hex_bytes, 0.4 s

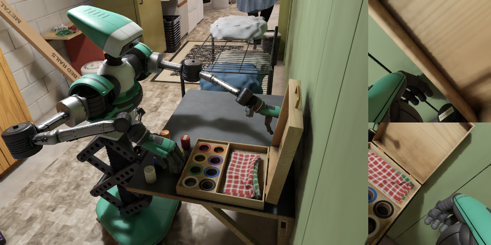R -95 636 717, 14 99 -2, 97 -14 -19, 35, tips 15 22 124, 21 71 125, 4 72 125, -13 72 122, -27 73 109. L 363 735 1010, 30 95 -6, -93 31 21, 58, tips 15 -10 124, 21 -83 125, 4 -83 125, -12 -83 122, -28 -86 110. Base. Camera 837, -4 55 84, 100 8 0

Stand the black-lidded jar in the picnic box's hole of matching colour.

800800800800800800A3B80080080080080080080080080080080080080080080083E7BD8C082D86192A654800800800800800800800800800800800800800800800800800800
